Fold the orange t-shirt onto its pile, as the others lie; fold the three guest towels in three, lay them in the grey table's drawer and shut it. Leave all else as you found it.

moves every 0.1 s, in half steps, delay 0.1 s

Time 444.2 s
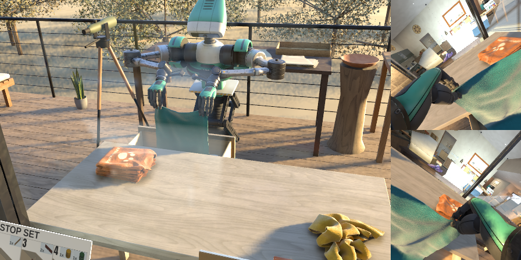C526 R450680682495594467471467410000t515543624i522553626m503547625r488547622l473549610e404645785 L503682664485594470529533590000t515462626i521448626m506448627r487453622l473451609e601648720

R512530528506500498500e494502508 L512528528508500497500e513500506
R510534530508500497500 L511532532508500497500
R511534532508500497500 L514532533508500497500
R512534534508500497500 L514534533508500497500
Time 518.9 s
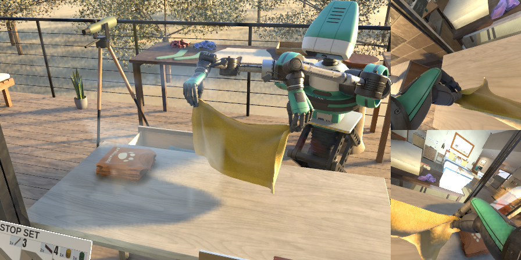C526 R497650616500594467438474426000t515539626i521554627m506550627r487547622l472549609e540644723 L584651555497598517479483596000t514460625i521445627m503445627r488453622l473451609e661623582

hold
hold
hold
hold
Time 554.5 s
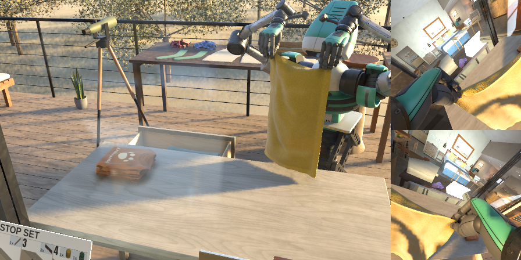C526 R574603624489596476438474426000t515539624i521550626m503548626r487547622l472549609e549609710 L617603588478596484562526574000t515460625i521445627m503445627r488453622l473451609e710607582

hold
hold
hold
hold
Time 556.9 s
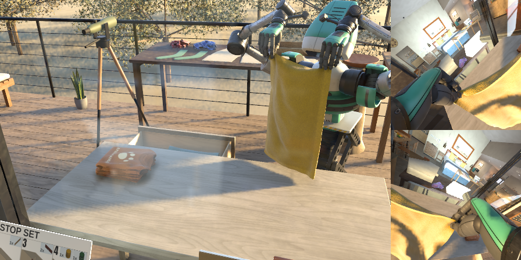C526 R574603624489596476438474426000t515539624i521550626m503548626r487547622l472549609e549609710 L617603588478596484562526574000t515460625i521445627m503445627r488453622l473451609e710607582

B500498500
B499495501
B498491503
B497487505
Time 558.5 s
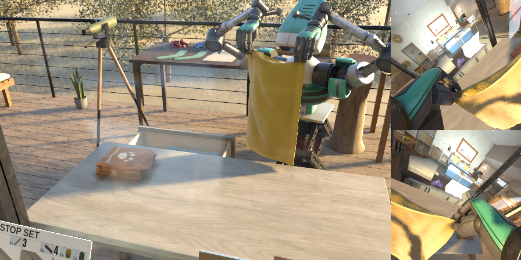C526 R551603648491596475446474420000t515539624i521550626m503548626r487547622l472549609e516609733 L597603617479596483555526580000t515460625i521445627m503445627r488453622l473451609e688607622

B491446516
B490444517
B490443518
B490442518
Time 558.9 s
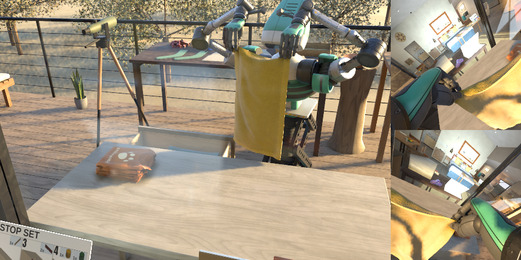C526 R539603659492596475449474418000t515539624i521550626m503548626r487547622l472549609e503609741 L586603630480596482551526582000t515460625i521445627m503445627r488453622l473451609e679607636

B490441518
B490440518
L500500500 B490440518
B490441518
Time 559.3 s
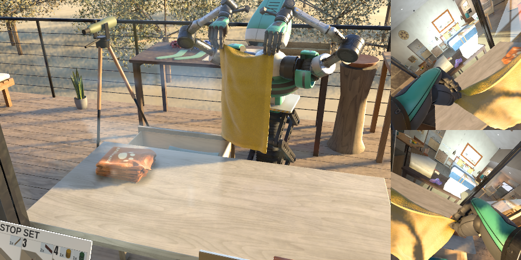C526 R522603673494596474454474415000t515539624i521551626m503548626r487547622l472549609e478609754 L571603647481596480546526585000t515460625i521445627m503445627r488453622l473451609e661607661

B490442518
B490442518
B490443517
B490444517
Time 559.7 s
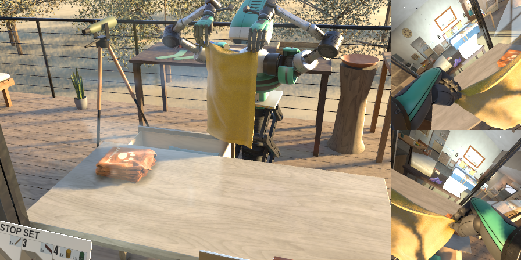C526 R508603684495596474458474413000t515539624i521551626m503548626r487547622l472549609e463609761 L558603659482596480542526587000t515460625i521445627m503445627r488453622l473451609e649607675

B491446516
B491448516
B491450515
B491452515
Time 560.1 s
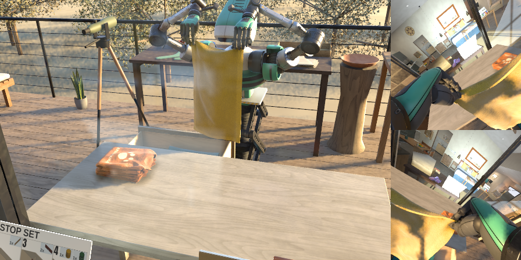C526 R490603695497596474463474411000t515539624i521551626m503548626r487547622l472549609e439609771 L542603673483596479537526589000t515460625i521445627m503445627r488453622l473451609e631607696

B492455514
B493458513
B493461512
B494464511
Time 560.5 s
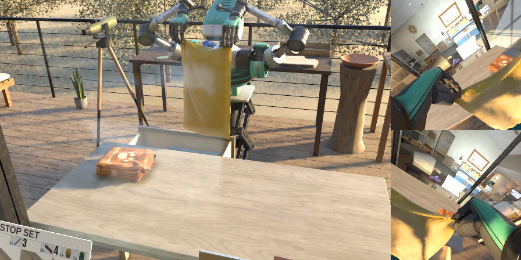C526 R479603702498596473466474410000t515540624i521551626m503548626r487547622l472549609e427609775 L531603682484596478534526590000t515460625i521445627m503445627r488453622l473451609e621607706

B494468510
B495472509
B495475507
B496479506
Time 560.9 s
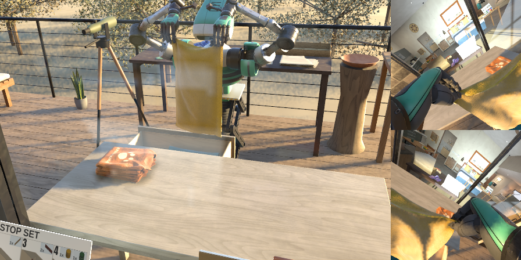C526 R468603708499596473469474408000t515540624i521551626m503548626r487547622l472549609e413609779 L521603690485596477531526591000t515460625i521445627m503445627r488453622l473451609e609607718

B497483505
B498487504
B498491503
B499495502
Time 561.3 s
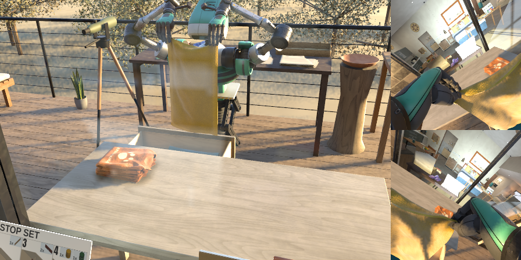C526 R464603710499596473470474408000t515540624i521551626m503548626r487547622l472549609e409609780 L517603693485596477530526592000t515460625i521445627m503445627r488453622l473451609e605607721

hold
hold
hold
hold
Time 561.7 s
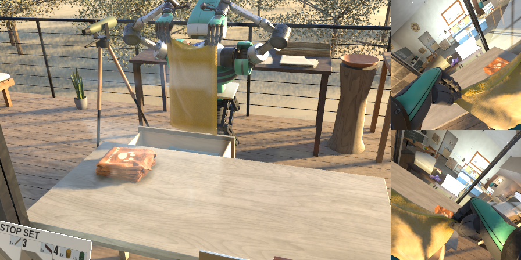C526 R463603710499596473471474408000t515540624i521551626m503548626r487547622l472549609e408609780 L516603693485596477529526592000t515460625i521445627m503445627r488453622l473451609e605607722

hold
hold
hold
hold
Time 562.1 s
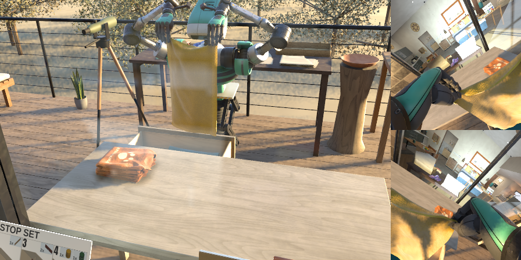C526 R463603710499596473471474408000t515540624i521551626m503548626r487547622l472549609e408609780 L516603693485596477529526592000t515460625i521445627m503445627r488453622l473451609e605607722

hold
R499500498502500499500 L499500498502500499500
R496500495 L496500495
R493502490504498501500 L495502489504500499500
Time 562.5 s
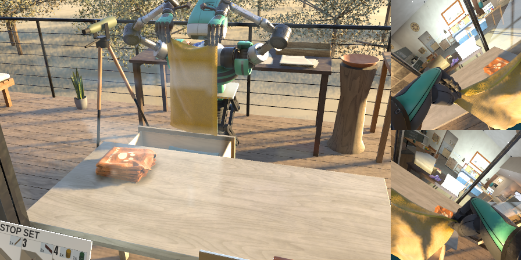C526 R463603710499597474471475408000t515540624i521551626m503548626r487547622l472549609e408609780 L516603693485596478529526592000t515460625i521445627m503445627r488453622l473451609e604607722

R492504488506498500500 L494504487506500498500
R491504484508498500500 L491506484508500500500
R490504482511498501500 L490506482510500499500
R490506480511498501500 L489506478512500498500
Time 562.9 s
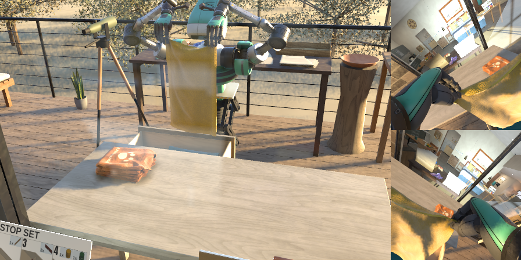C526 R462604707499598478472479406000t515540624i521551626m503548626r487547622l472549609e408609779 L515604690486597482530522593000t515460625i521445627m503445627r488453622l473451609e603607721

R487508477511498501500 L490508476511500496500
R484510476513496500500 L487510473511500496500
R483512474515496502500 L487512471514500498500
R485514471517496501500 L485516471516500497500
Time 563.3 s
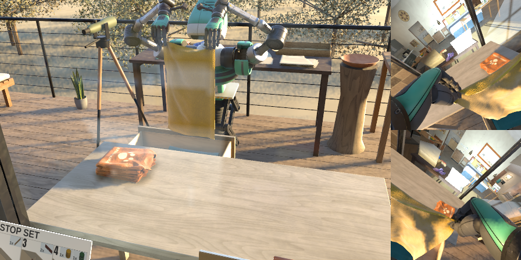C526 R458606702499599488474489404000t515540624i521551626m503548626r487547622l472549609e410610774 L512606685488599492530511595000t515460625i521445627m503445627r488453622l473451609e597607717

R484516469517496501500 L487516471516500497500
R485518471517498501500 L489518470516500497500
R485518473517498501500 L489518470518500497500
R487518473517496501500 L489520472518500497500
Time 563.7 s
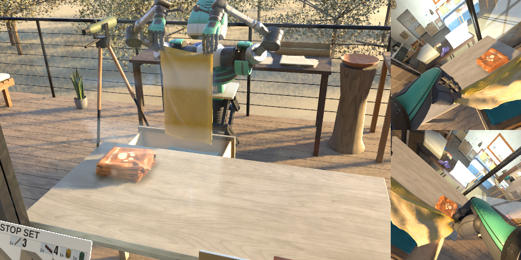C526 R455610697499600500476500403000t515540624i521551626m503548626r487547622l472549609e413610771 L510610679490599503530500595000t515460625i521445627m503445627r488453622l473451609e593608715

R488520474517496501500 L490520474516500497500e479502492
R490522476517496501500 L492520475516500497500e479502492
R492522475515496502500 L492520475514500498500e478504490
R493522477513496502500 L493524477512500498500t506458476
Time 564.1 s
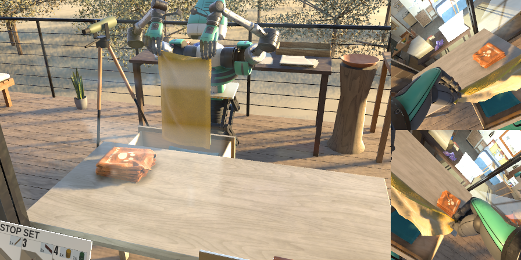C526 R453614692498599513479512403000t515540624i521551626m503548626r487547622l472549609e416611765 L508614674493599516530487594000t515460625i521445627m503445627r488453622l473451609e588608713

R492524480513496502500 L493524479511500496500
R492524480513496502500 L494524481511500496500
R492524481511496503500 L494524481510500497500
R495524483509496503500 L495526483510500497500
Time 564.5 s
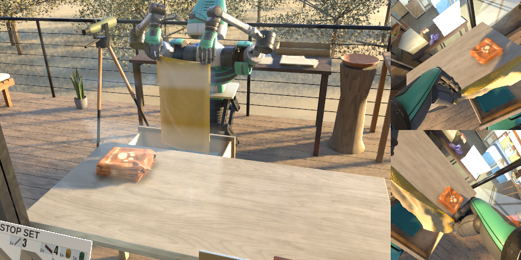C526 R451620687496597524482523404000t515540624i521551626m503548626r487547622l472549609e420612760 L506620669495597526530477592000t515460625i521445627m503445627r488453622l473451609e582611710

R495524485509496501500 L495524485510500499500
R496522489509496501500 L496522489508500500500
R496522489509496501500 L498520488508500498500
R497520490509498501500e510500493 L499518490508500498500
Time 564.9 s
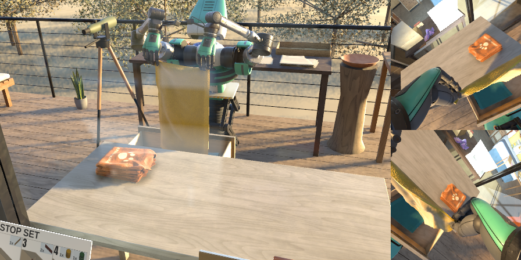C526 R450625684493595531485530406000t515540624i521551626m503548626r487547622l472549609e422613757 L505625666496595532530470591000t515460625i521445627m503445627r488453622l473451609e580613708

R498518492506498500500 L500518492506500498500
R498514492504498501500 L498516492506500498500
R498512492506498500500 L498512494
R498512494 L499512496504498499500
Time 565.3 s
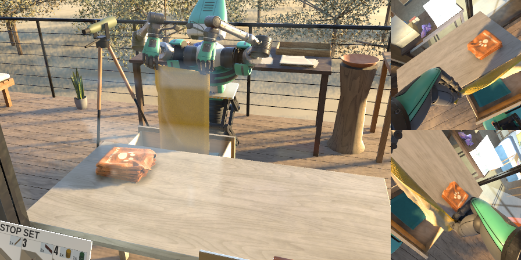C526 R449629682492593535486534407000t515540624i521551626m503548626r487547622l472549609e424614755 L505629664498593537529465589000t515460625i521445627m503445627r488453622l473451609e578615707

R501510496504498501500 L501510496504498499500
R499508498 L501508496504500499500
R499506498503500501500 L501506497
L500502500
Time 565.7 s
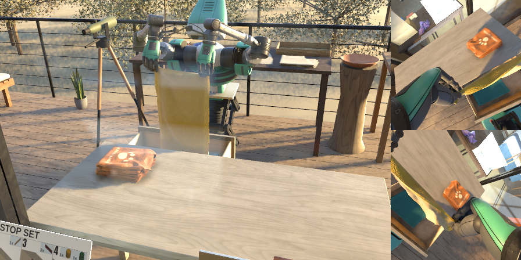C526 R449631681492592538487537408000t515540624i521551626m503548626r487547622l472549609e424615754 L505631663498592539529463588000t515460625i521445627m503445627r488453622l473451609e577616707

hold
hold
hold
hold
